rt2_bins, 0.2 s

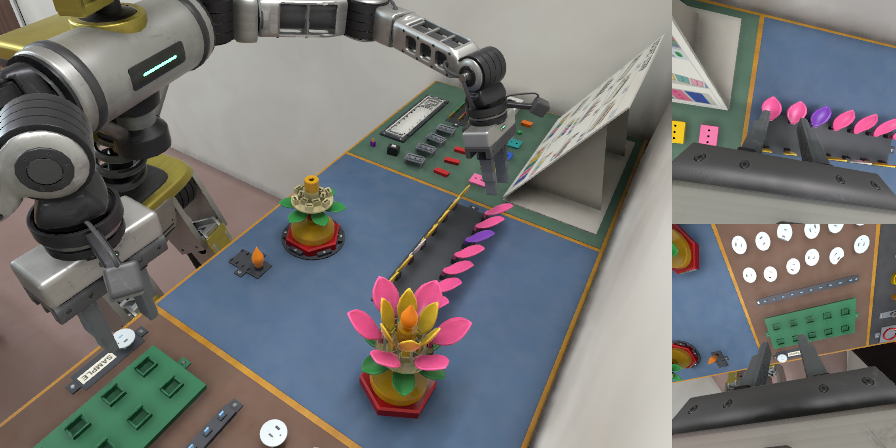R 300 -330 237, 0 0 -100, -21 -98 0, 38. L 612 248 115, 35 -10 -93, -26 -97 1, 39. Base. Camera 607 -522 633, -28 69 -66, 92 39 1

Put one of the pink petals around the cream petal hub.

0 128 128 128 128 128 128 166 144 137 113 127 124 135 165 128 128 128
